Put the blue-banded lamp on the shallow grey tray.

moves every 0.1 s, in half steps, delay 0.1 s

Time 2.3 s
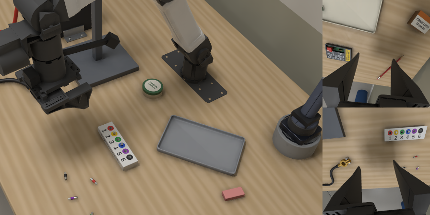C547 R474688427502600501558500419075 L561690306502600502558500419075

hold
R510500495500502500500
R526500486499504502460
R549502472498508503460
R575502458496508502470
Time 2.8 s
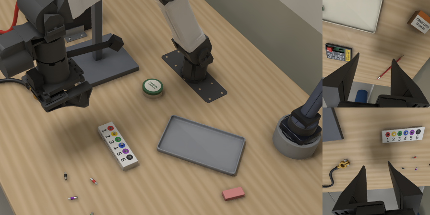C547 R477688425502600501557500418041 L561690307502600502558500419075

R589510450495510504500
R591522451497510505500
R574538459498510503500
R550550470498510503500
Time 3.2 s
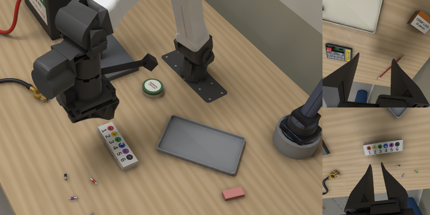C547 R495693415500600498550499414022 L561690306502600502558500419075

R530550483498508503500
R518542490498506503500
R509526494
hold
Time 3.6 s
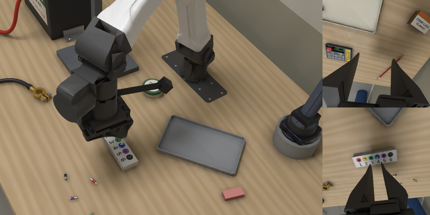C547 R499701412498600497547499412022 L561690307502600502558500419075

hold
hold
R502514501498500499500
R504528500
R504534500
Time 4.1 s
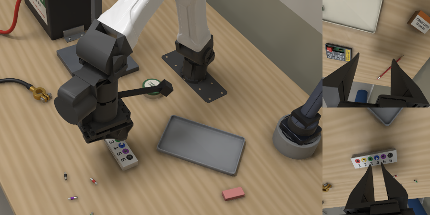C547 R499703412499600497547498412022 L561690307502600502558500419075

R499532502
R500528500501500498500
R502524501
hold
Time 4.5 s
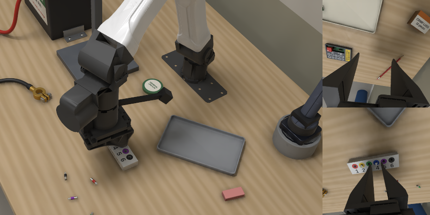C547 R499709412499600496546497411022 L561690307502600502558500419075

hold
hold
R502504501498500499484
hold
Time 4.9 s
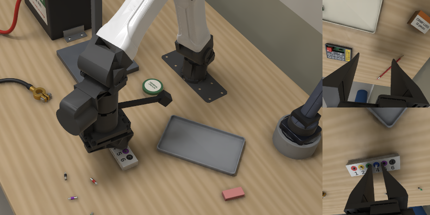C547 R499709412499600497546498411022 L561690307502600502558500419075

hold
hold
R499500502503500499497
hold
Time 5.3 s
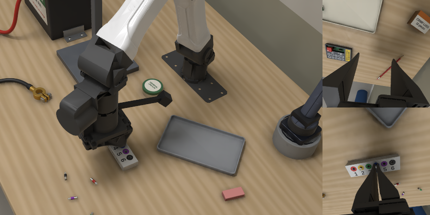C547 R500710412499600496547497412004 L561690307502600502558500419075

R499500502500500500500
R499502502500500500507
hold
R500500500500500500500
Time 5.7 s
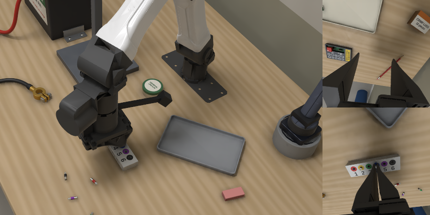C547 R500710412499600496547497412004 L561690307502600502558500419075

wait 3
R499486502
R500468500
R499448497
R504438498499500502500
